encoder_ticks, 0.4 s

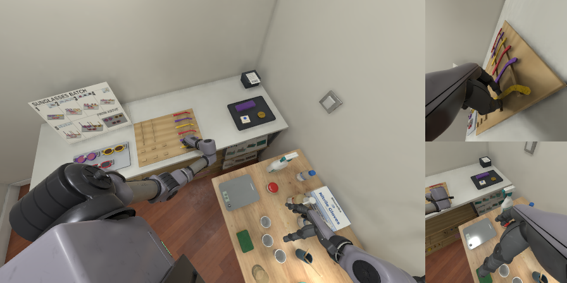R joints 9 31 117 -120 100 -159, 365 -174 1144, -43 37 -82, 90 28 -34, 96, tips 15 -12 123, 26 105 124, 5 106 125, -16 106 122, -40 102 103. L joints 9 2 53 -52 -86 80, 348 431 846, -50 29 -82, -27 -95 -17, 0, tips 13 -36 124, 21 -57 125, 5 -44 70, -11 -40 62, -27 -38 56. Torso joints 716. Base. Head 46 65. Camera 202 43 1727, 29 30 -91, 71 -70 0
2146,2399,3383,684,3188,244,96,15,-12,123,26,105,124,5,106,125,-16,106,122,-40,102,103,2148,2069,2654,1460,1068,2956,0,13,-36,124,21,-57,125,5,-44,70,-11,-40,62,-27,-38,56,716,0,0,2048,2566,2789

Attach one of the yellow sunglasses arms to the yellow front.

2146,2399,3383,684,3188,244,96,15,-12,123,26,105,124,5,106,125,-16,106,122,-40,102,103,2142,2069,2679,1462,1057,2942,0,18,-50,119,20,-43,119,5,-44,65,-11,-41,57,-27,-39,53,716,0,0,2048,2565,2789
